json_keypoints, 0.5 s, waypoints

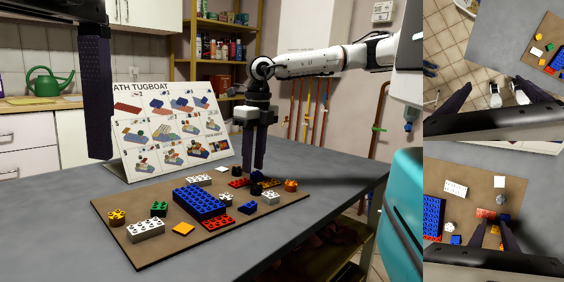R 345 -455 59, 0 1 -100, -52 -86 -1, 38. L 429 99 234, 0 0 -100, 0 -100 0, 128. Base. Camera 236 251 318, 30 -92 -26, -95 -32 3
{"right": {"points": [345.0, -455.5, 179.4, 360.1, -430.1, 59.6, 330.5, -479.4, 59.2]}, "left": {"points": [429.4, 98.9, 354.4, 429.5, 24.7, 234.6, 429.4, 172.7, 234.3]}, "base": [0.0, 0.0, 0.000]}

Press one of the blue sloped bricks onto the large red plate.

{"right": {"points": [335.9, -492.8, 173.2, 351.0, -467.8, 53.3, 321.6, -517.1, 53.1]}, "left": {"points": [429.3, 98.7, 354.3, 429.5, 24.7, 234.3, 429.4, 172.7, 234.3]}, "base": [-0.1, -0.1, 0.000]}
